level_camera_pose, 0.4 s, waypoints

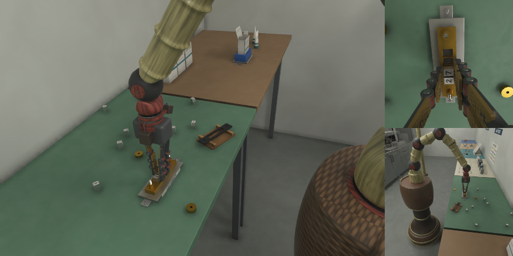R -134 568 620, -2 100 1, 92 2 -40, 19. Base. Camera 618, -4 57 82, 100 7 0
R466642405498600501592502460019 B500500500

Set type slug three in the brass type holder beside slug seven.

R466642405498600501592503460036 B500499500
